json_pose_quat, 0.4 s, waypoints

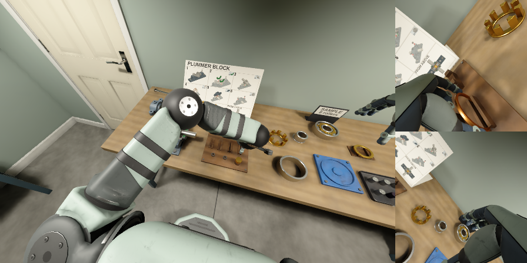R 448 -357 343, 0 0 -100, 100 0 0, 81, tips 13 -10 103, 18 89 104, 3 90 105, -11 90 102. L 512 -105 54, -1 -1 -100, -100 2 1, 44, tips 13 -1 105, 12 -78 106, 5 -37 57, -8 -34 52. Base. Head 14 52. Camera 127 16 597, 60 15 -79, 25 -97 0
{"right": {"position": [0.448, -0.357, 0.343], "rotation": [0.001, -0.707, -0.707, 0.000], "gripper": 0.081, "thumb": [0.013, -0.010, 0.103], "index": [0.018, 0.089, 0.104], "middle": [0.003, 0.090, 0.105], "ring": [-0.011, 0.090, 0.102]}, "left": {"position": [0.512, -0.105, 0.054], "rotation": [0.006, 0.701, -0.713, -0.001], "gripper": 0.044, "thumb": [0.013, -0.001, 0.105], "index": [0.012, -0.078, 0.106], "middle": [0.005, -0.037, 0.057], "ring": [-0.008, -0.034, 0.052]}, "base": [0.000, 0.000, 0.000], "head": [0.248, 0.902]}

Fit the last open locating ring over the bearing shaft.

{"right": {"rotation": [0.000, -0.707, -0.707, 0.000]}, "left": {"position": [0.512, -0.102, 0.084], "gripper": 0.029, "thumb": [0.013, -0.009, 0.105], "index": [0.013, -0.069, 0.106], "middle": [0.005, -0.037, 0.054], "ring": [-0.008, -0.034, 0.049]}}
